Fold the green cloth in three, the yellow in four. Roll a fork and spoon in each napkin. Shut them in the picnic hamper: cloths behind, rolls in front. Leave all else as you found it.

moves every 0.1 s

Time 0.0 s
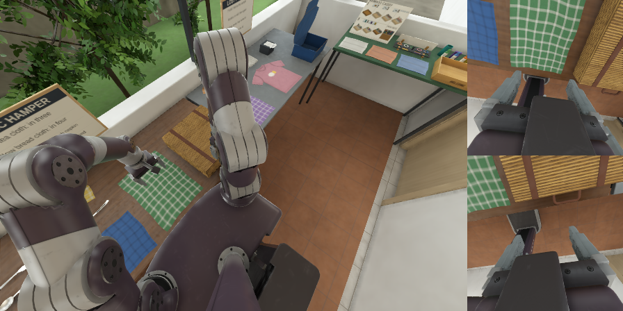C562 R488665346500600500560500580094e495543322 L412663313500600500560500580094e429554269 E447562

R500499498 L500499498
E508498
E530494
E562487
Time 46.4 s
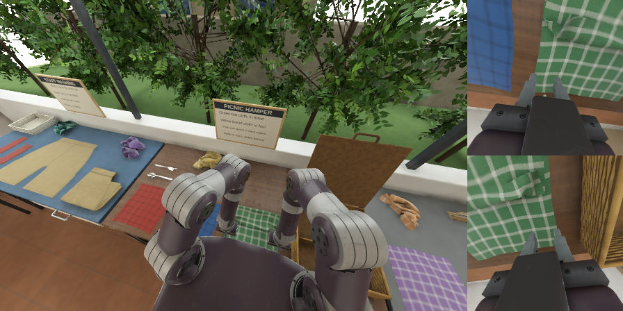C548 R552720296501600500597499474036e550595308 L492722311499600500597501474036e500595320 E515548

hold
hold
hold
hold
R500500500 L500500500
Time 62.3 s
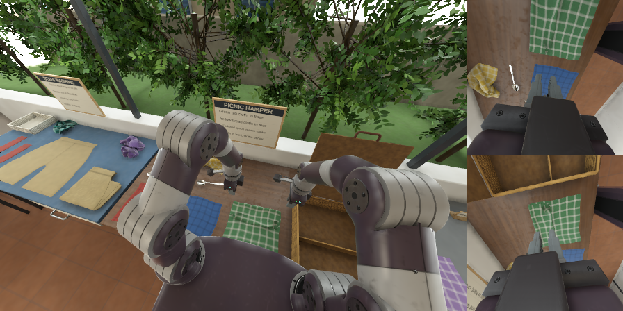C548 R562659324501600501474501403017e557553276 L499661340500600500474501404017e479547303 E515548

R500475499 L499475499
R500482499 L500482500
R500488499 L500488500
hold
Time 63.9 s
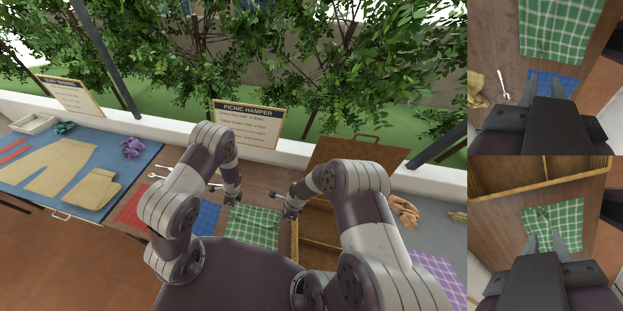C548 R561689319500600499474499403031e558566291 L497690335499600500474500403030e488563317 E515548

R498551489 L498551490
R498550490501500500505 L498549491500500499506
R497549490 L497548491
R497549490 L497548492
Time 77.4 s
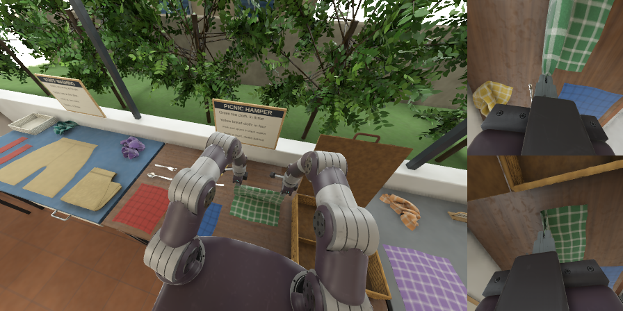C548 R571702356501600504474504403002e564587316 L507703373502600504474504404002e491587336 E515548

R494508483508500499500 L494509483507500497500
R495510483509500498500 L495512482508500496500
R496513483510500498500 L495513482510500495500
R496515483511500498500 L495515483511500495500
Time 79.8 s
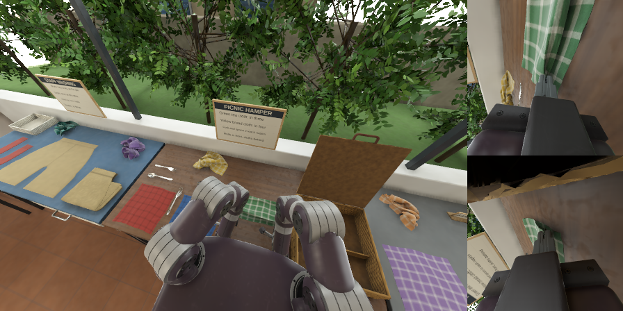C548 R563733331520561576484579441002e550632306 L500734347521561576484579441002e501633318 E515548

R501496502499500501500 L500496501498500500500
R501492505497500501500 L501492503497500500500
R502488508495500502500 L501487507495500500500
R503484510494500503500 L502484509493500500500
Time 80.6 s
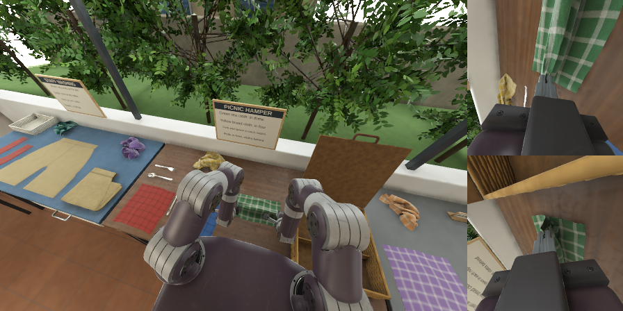C548 R565721339514575565479566428002e558610311 L502723355522575563482566427002e496611328 E515548

R505475519488500504500 L505474518487500502500
R505474520487500504500 L505474520487500504500
R505475521487500504500 L505475521487501504500
R504477521487499504500 L505476521487501504500
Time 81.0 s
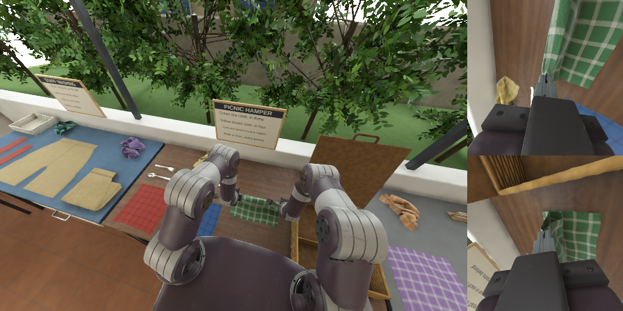C548 R568711347509586550476551417002e561593312 L505712363519586548479551417002e492593331 E515548

R504480521488500503500 L505480521488500504500
R505483522489500503500 L505483521489500504500
R505486522490500502500 L506486522490500504500
R505489521491500502500 L505488522491500504500
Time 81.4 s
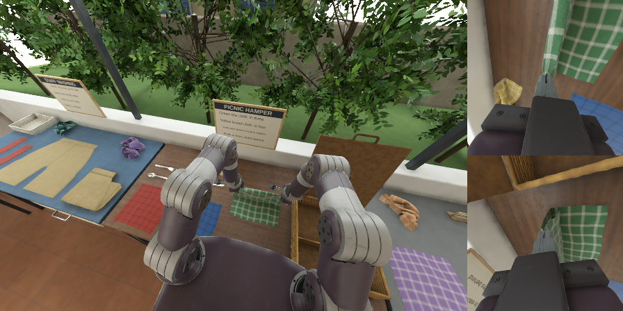C548 R570704356506593536475536410002e563585312 L507705372515593533477535409002e490585333 E515548

R504493518492500502500 L504492519493500504500
R504497515493500501500 L503497514494500503500
R503502511495500501500 L503502510496500502500
R502506507497500500500 L502506507497500501500
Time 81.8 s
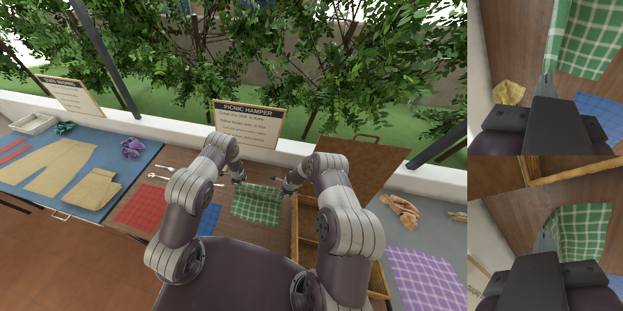C548 R572703363504596526474526407002e564587315 L509704379511596524475526407002e490586335 E515548

R500508502498500500500 L501508503498500501500
R499508498 L499508498
R498508493 L498508493
R498508490502500500500 L497509490501500499500
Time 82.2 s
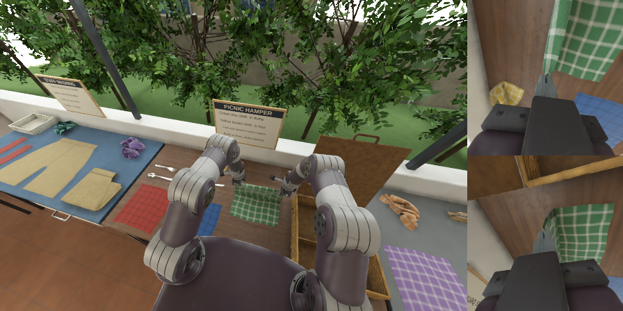C548 R572707363504597524474524406002e564590316 L509708379510597522475524406002e491589336 E515548

R497509486503500500500 L497510487503500499500
R496511484503500500500 L496511485503500498500
R496512483503500499500 L496511483503500498500
R496512482504500499500 L495512482503500498500
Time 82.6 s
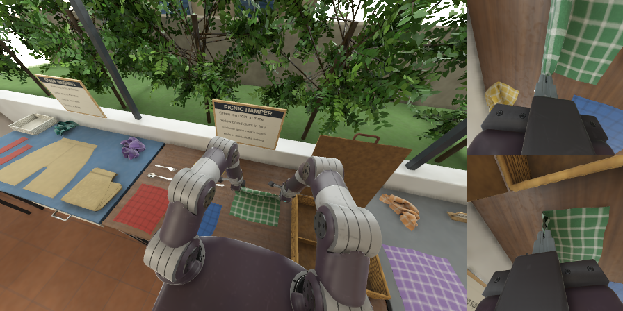C548 R570711357504596528474529408002e564592315 L507713373512596526476528407002e491592336 E515548

R496512482506500499500 L495513482505500498500
R496512483507500499500 L495513483507500497500
R496513483508500498500 L496512484508500496500
R496513483509500498500 L496513484508500496500
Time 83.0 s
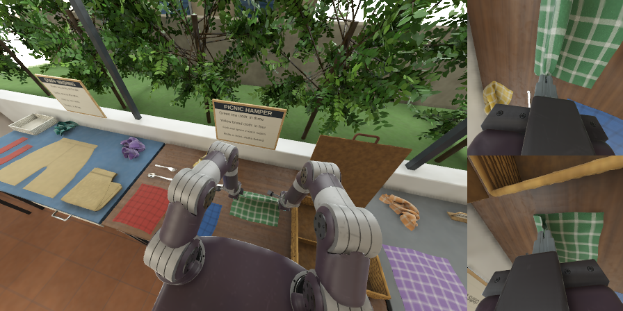C548 R569717351506593537475538411002e563596314 L505718367516592535477538410002e491596334 E515548

R496513483510500498500 L495513483509500496500
R496513483510500498500 L495513483510500496500
R496513483510500497500 L496512483511500497500
R496512483511500496500 L496512484511499498500
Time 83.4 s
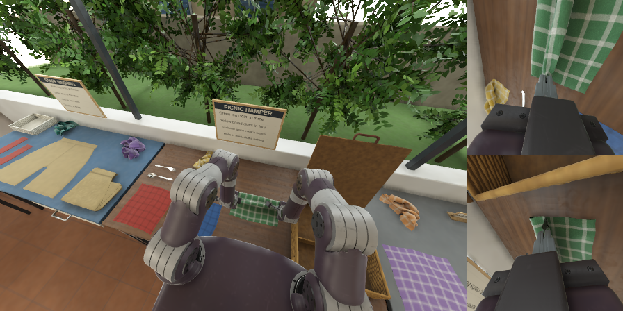C548 R567723344508586550476551417002e561604313 L504724360520586547479551416002e493605333 E515548

R496511482512501496500 L496512483512499498500
R496511483512501496500 L496512483512499497500
R497511484511500495500 L495511483512499498500
R496510483511500495500e489532496 L496510484512499498500e506517492
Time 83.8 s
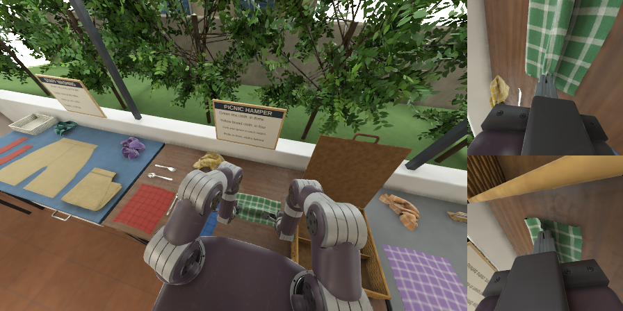C548 R565728338513576563479565427002e558616311 L502729353522576561482564426002e496617328 E515548

R496509484510501496500 L496510485511499499500
R496509485509501496500 L496510486511498500500
R497507487508501496500 L496508487510498500500
R498506489507501496500 L497507488508499500500
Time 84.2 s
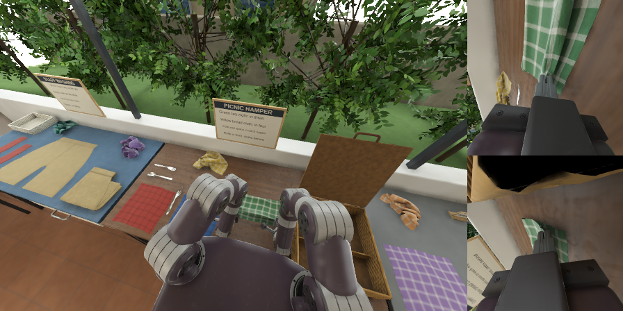C548 R563730332518567572482575436002e552626309 L500732348521566572484575436002e501627321 E515548

R498504491506501497500 L498505492506500500500
R499503494504500498500 L498503494504500500500
R499501496502500499500
hold
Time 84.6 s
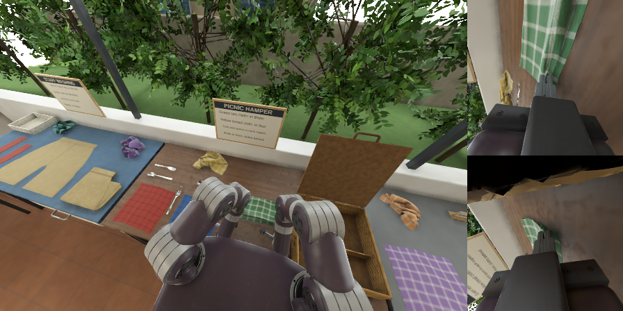C548 R563732329520562576484579440002e549632307 L500733345521562576484579440002e502632317 E515548

hold
hold
hold
R500499500500500500510 L499499499501499500510
R500499500500500500505 L499499499501499500505
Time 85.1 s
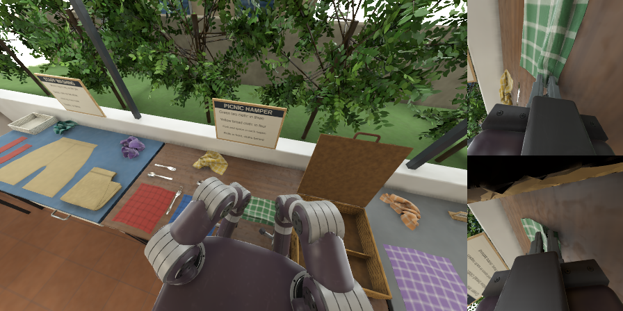C548 R563732329520562576484579440010e549632307 L500733345520561576484579441012e503632317 E515548

L500499499500500500500
R500498499501500500507 L501498500500500500508
R499496497500500500513 L500496497499500500514
R498494492497500501500 L498494492497501500500
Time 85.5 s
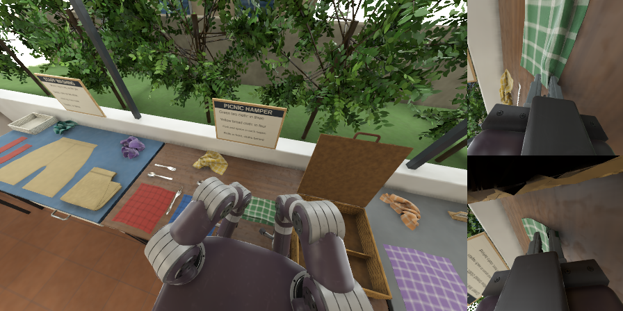C548 R563731329520562576484578440018e549631307 L500732345520562575484578440018e503631317 E515548

R496491487496500502506 L496491487495501499505
R495488483495499503500 L495488483494501499500
R495488484493497502500 L495488484492499498500
R496490490491492499500 L497490490489494496500
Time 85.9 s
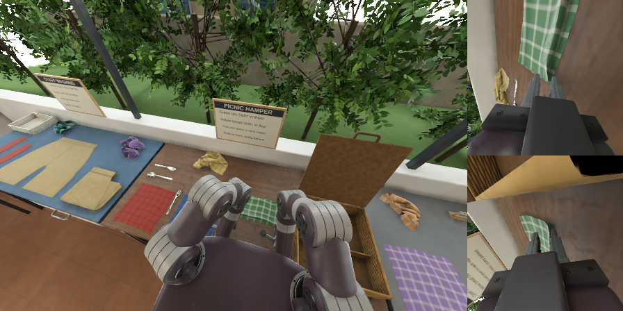C548 R561727323516569570484572433024e549625307 L498728339521569569486572432023e503625318 E515548

R497492497490488496505 L499492496487490494505
R498493500489487495500 L500493498487489493500
R497493499489487495500 L501493498487489493500
R496493499489487495500 L501493497486488493500
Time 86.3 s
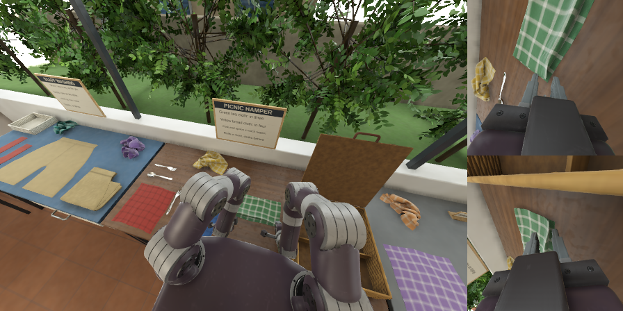C548 R560724322509579561503561421029e555615309 L498725338519580558505558419028e501615321 E515548

R496494498489487495504 L501494497486488493505
R497495499489487495500 L501495497486488493500
R497496499489486496500 L501496497486488493500
R496497499489486496500 L502496497486488492500
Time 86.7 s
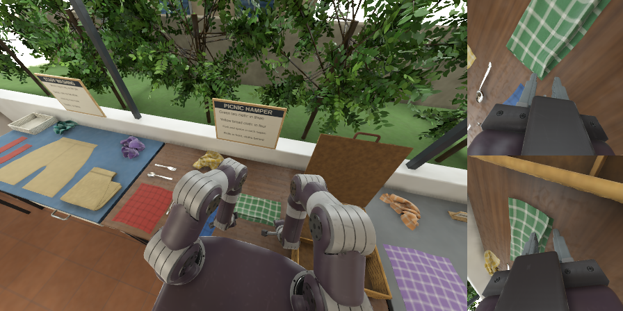C548 R559722322504587549523547415033e557607311 L499723337519588544526539411033e499606325 E515548

R496498499489487495504 L502497498487488493503
R496499499490486495500 L501499498488487495500
R496500500491484496500 L501500498490485497500
R496500500491483497500 L502500499491483499500
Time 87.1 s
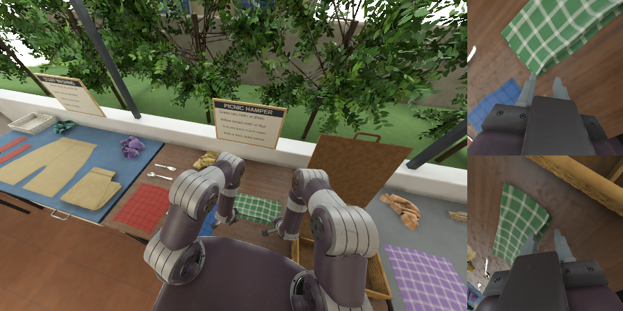C548 R557722321500593537545533417037e558601312 L500723336517593533546522414036e497602327 E515548

R497500500492483497500 L502500500491483500500
R497500501493483497500 L502500501492483501500
R496500502492482497503 L502500501492483501504
R496500504492482497500 L503500501492482501500
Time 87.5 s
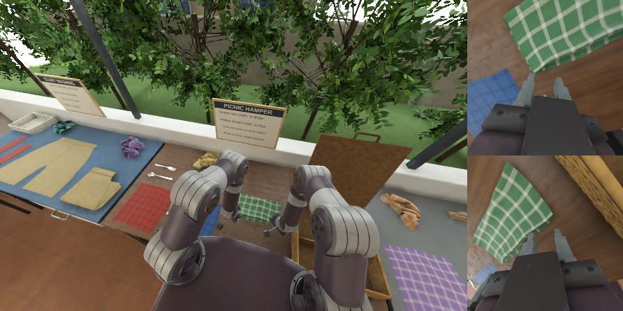C548 R556722322497597526566521428040e558598313 L501724337509597525567513427040e499599327 E515548

R496500504493483497500 L503500502492482500500
R496501504493483497500 L503500502492483500500
R497500505492482496500 L503500503492483500500
R497500505492482496500 L504500503492482501500
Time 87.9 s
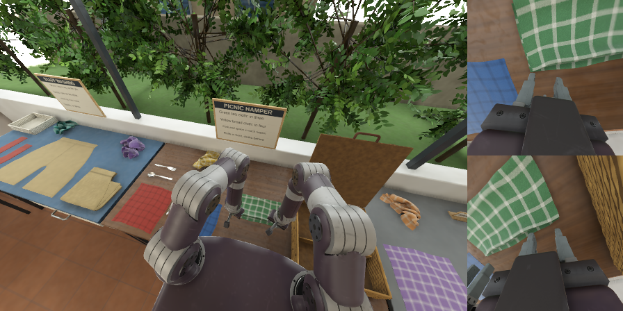C548 R555723325497599514584510446040e557597315 L502724338503599515584505445040e500597328 E515548

R496500505493483497500 L505500504492482501500
R496501506493483497500 L505500503492483500500
R497501506493484497504 L505500503492484500504
R497500505494485497500 L504500503493486500500
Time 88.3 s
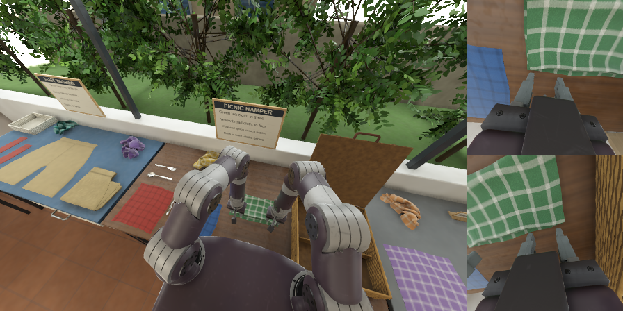C548 R554723327499600503594502467044e554597317 L504724340500600503594501467044e500597330 E515548

R498500503495489498500 L503500502495489500500
hold
hold
R500499499
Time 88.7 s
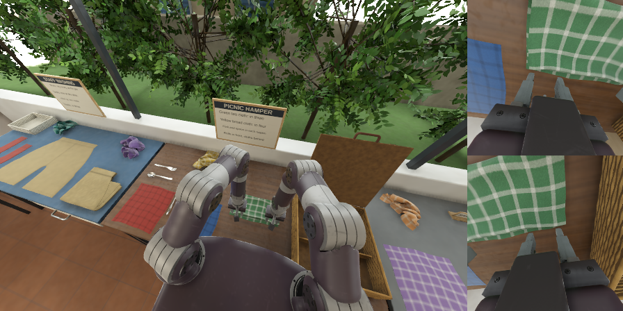C548 R554723328500600500597500474044e553598318 L505725340500600500597500474044e500597331 E515548

hold
hold
L500500500
hold
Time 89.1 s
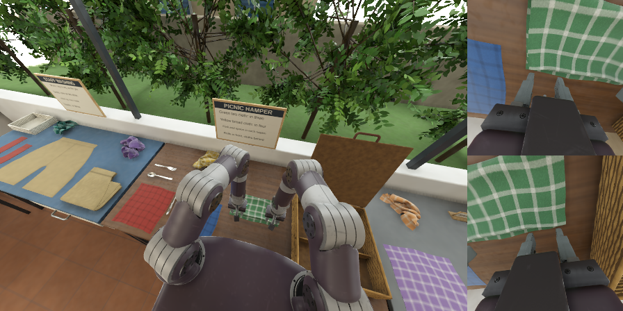C548 R554723328500600500597500474044e553597318 L505725340500600500597500474044e500597332 E515548

hold
hold
R504504505 L499504507
R508510511500500500496 L499509514500500500496
R510515513 L499514516
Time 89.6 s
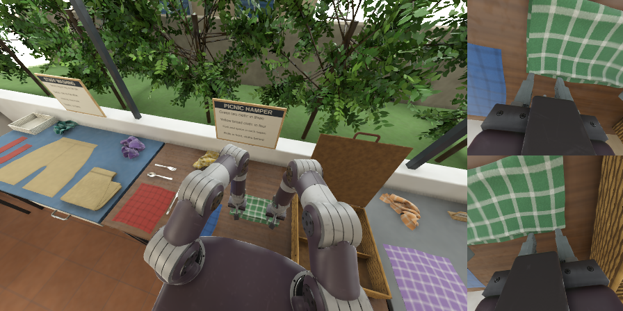C548 R555725331500600500597500474040e555600321 L505727344500600500597500474041e500600335 E515548

R509517510 L499517513
R505517502 L498517505
R501515496 L497516497
R499512494 L498512494
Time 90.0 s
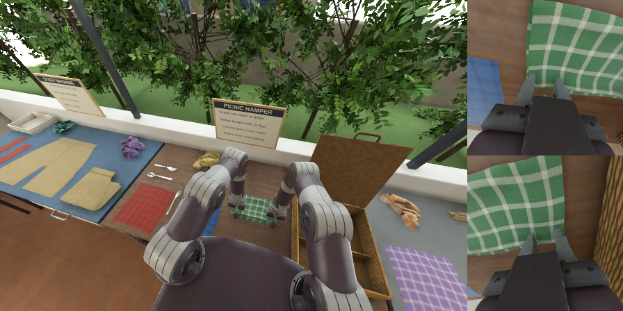C548 R557733332500600500597500474040e557607322 L504734346500600500597500474040e500607337 E515548

R499509495 L499509495
R500506497 L499506498
R500503499 L499503499
hold
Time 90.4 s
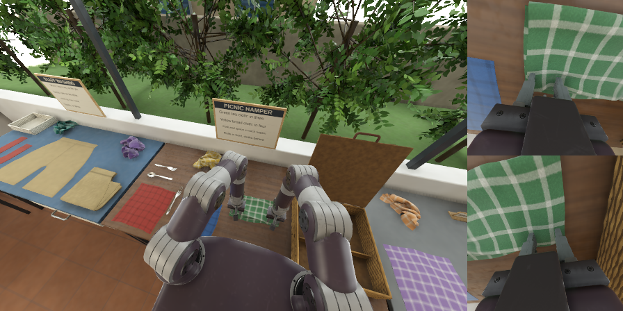C548 R558736332500600500597500474040e557610322 L504737345500600500597500474040e500610337 E515548

hold
R499501499500500500495 L501501498500500500493
R498501499500500500490 L502501498500500500490
R497501499 L502501498500500500494
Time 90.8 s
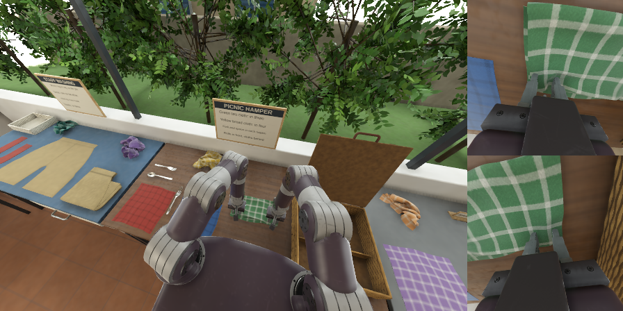C548 R557735332500600500597500474030e557610322 L504737345500600501597500474031e500610337 E515548

R496501499501500500492 L502501499500500500491
R496501499 L503501499
R497501499500500500495 L504501499500500500496
R497501499 L504501499
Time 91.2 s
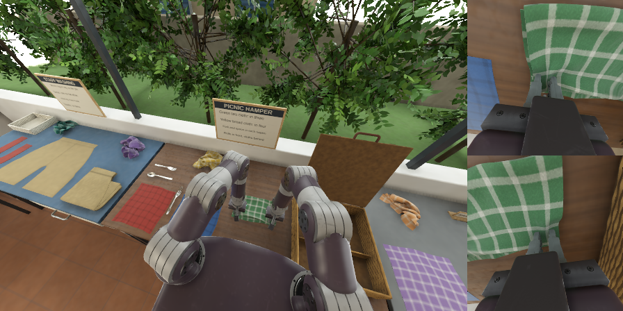C548 R556735332500600500597500474018e556610322 L505737345500600501597500474018e502610337 E515548

R497501499500500500494 L503501499499500500493
R497501499 L503501500
R496501499500500500494 L504501500500500499494
R495501499500500500494 L505501499500500499494
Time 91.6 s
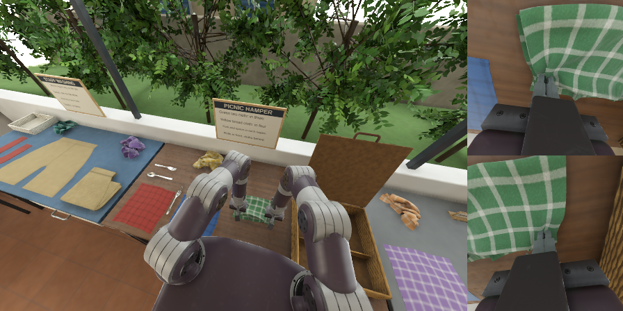C548 R555735333500600500597500474003e554610322 L506737345500600500597500474006e502610337 E515548

R494501499500500500495 L506501498
L505501498500500500500
R498501498
R499501498
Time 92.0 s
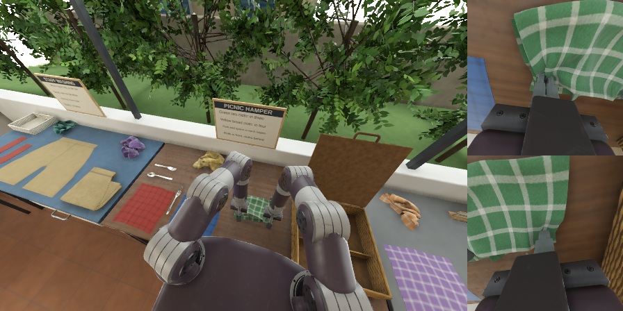C548 R554735333500600500597499474000e553610322 L508737344500600500597500474006e504610336 E515548

hold
hold
hold
R502501497500500500513 L498501501500500500507
R504501497500500500519 L495501501500500500513
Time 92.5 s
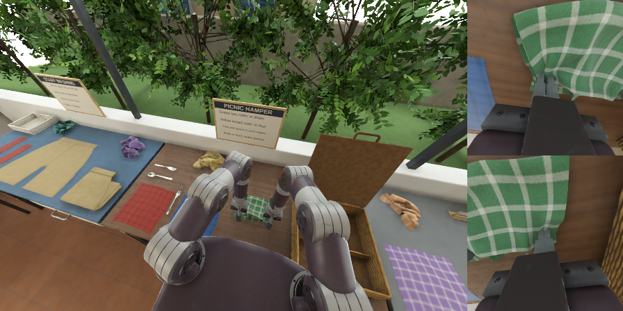C548 R554735333500600500597500474012e553610322 L508737344500600500597500474013e504610337 E515548

R505501497 L495501501
R504501497500500500506 L496501500500500500506
R503501497 L496501500
R503501497500500500507 L496501500500500500506
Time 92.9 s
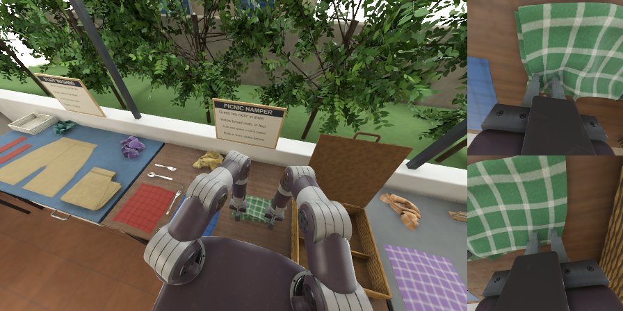C548 R555735332500600500597500474024e555610322 L506737345500600500597500474025e502610337 E515548

R503501498 L497501500
R503501498500500500506 L497501500500500500507
R503501498 L496501501
R503501498500500500505 L496501501500500500505
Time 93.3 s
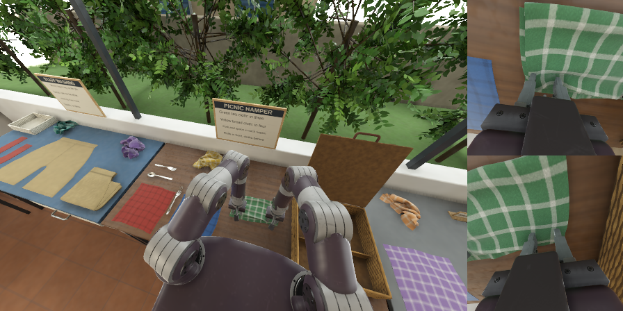C548 R557735332500600500597500474037e556610322 L505737345500600500597500474037e501610338 E515548

R503501498 L497501500
R503501498 L497501500
hold
hold
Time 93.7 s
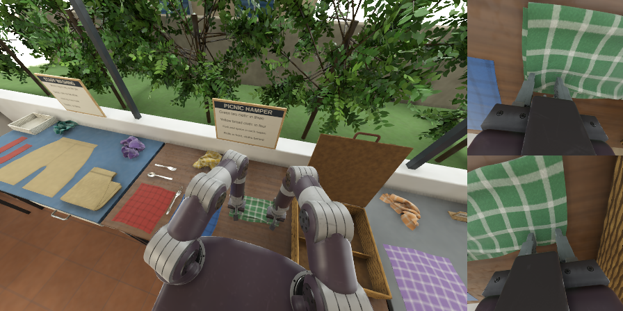C548 R557735332500600500597500474041e557610322 L504737345500600500596500474042e501610338 E515548

hold
R500499499 L499499499
R500498499e499500494 L499496499
R500497499500500499500e499500491 L501494499
R500497499500500499505e498500491 L503492498500500501504
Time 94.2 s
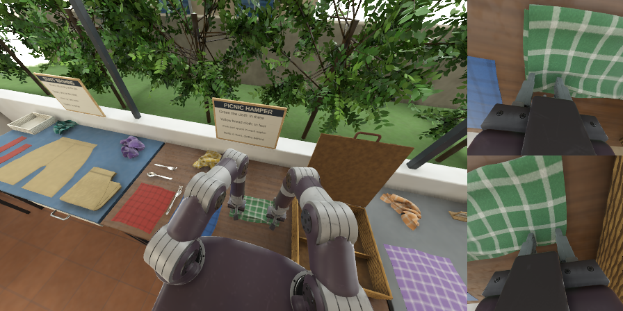C548 R558734331501600500597499474045e556609319 L504735345500600500597500474044e501608337 E515548

Re499501497 L505493497e505495502
R500500499 L505497497
L504499498
R499500500
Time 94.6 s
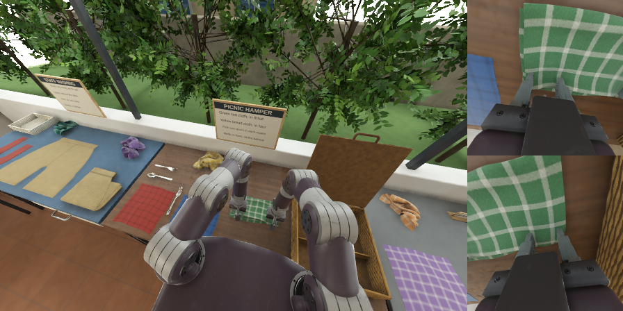C548 R557736332501600500597499474047e556611318 L506735344499600500596501474046e503608338 E515548

hold
hold
hold
hold
R500501499
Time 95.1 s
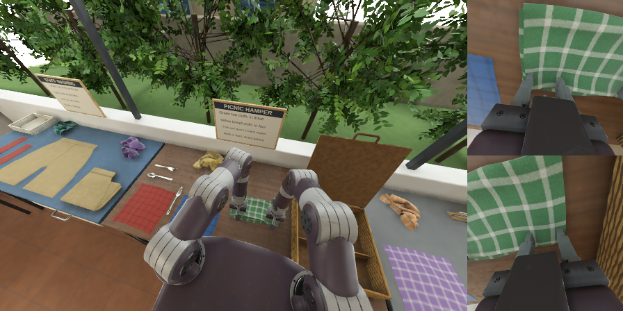C548 R557736332501600500597499474047e556611319 L506735344499600500596501474046e504607338 E515548

R500503499
R500504499500500500497
R500505499500500500509
hold
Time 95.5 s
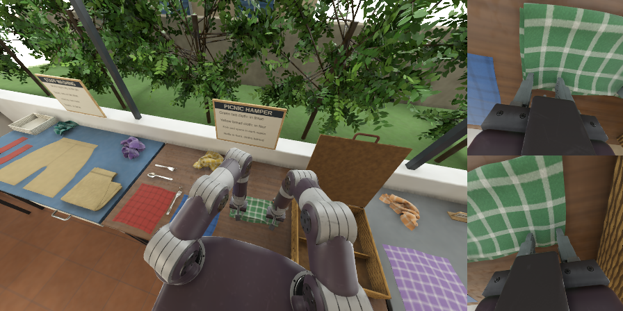C548 R558737332501600500597498474045e556612319 L506735345499600500596501474046e504608339 E515548

hold
hold
hold
hold
R500505498500500500495
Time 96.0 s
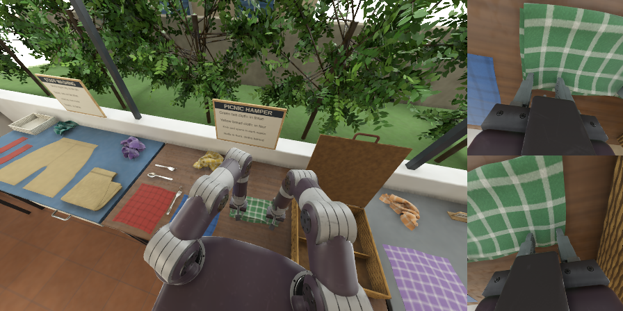C548 R558737332501600500597498474043e556612319 L506735345499600500596501474046e504608339 E515548

hold
hold
hold
R500505498500500500495
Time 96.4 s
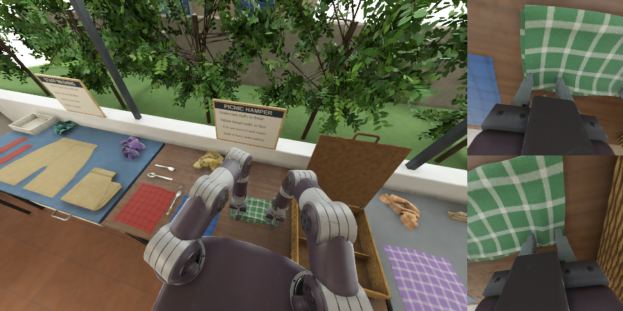C548 R558737332502600500597498474036e556612319 L506735345499600500596501474046e504608339 E515548

hold
hold
hold
R500505498500500500494
